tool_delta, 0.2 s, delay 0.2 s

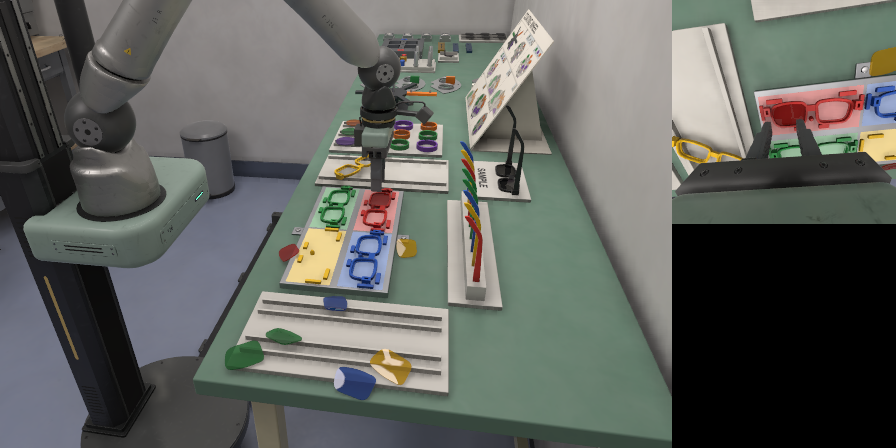R 71 468 946, 0 100 0, -21 0 -98, 34. Camera 522, -1 51 86, 100 3 0

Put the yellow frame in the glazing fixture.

R469435494500500528500
